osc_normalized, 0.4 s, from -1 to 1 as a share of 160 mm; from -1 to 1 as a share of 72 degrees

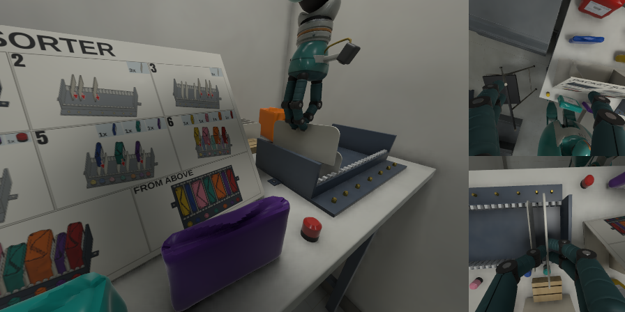R 310 -414 132, -7 7 -99, 25 97 5, 0, tips 0 -6 145, 12 7 146, -12 7 146. L 507 169 357, 0 0 -100, 0 -100 0, 126, tips 0 75 145, 12 -74 147, -12 -74 147. Base. Head -45 24. Camera 171 -65 206, 65 -64 -41, -71 -71 0

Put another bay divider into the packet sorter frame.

[0.012, -0.003, -0.119, -0.005, 0.005, -0.001, 1.00, 0.000, 0.000, 0.000, 0.000, 0.000, 0.000, 0.000, 0.000, 0.000, 0.000, 0.000, 0.000, 0.000, 0.000, 0.000, -1.00, 0.000, 0.000, 0.000, 0.000, 0.000, 0.000, 0.000, 0.000, 0.000, 0.000, 0.000, 0.000, 0.000, 0.000]
